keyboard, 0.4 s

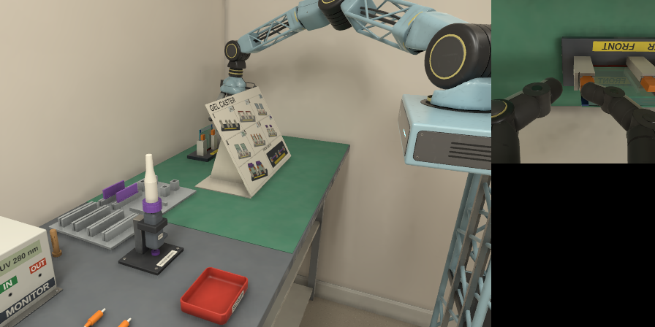R -51 357 1552, -8 100 3, -43 -1 -90, 20, tips 0 -24 176, 30 125 157, 0 19 174, -30 125 157. Base. Camera 468, 1 34 94, 100 -3 0

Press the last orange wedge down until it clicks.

> a3 r49 s8 z45 thumb 0 -14 0 middle 0 25 0 B 0 0 -0.1
